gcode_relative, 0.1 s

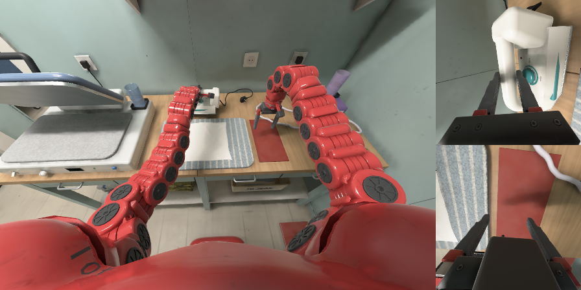R 664 -260 95, 0 0 -100, 0 -100 0, 80. L 889 62 149, 85 -12 -52, -52 1 -85, 33. Camera 161 -4 634, 59 -3 -81, -4 -100 0

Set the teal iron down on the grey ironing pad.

T1 G91 G1 X0.0 Y-0.1 Z0.0
T2 G91 G1 X-0.1 Y-0.1 Z0.5 A0.0 B0.0 C0.0 S23.0
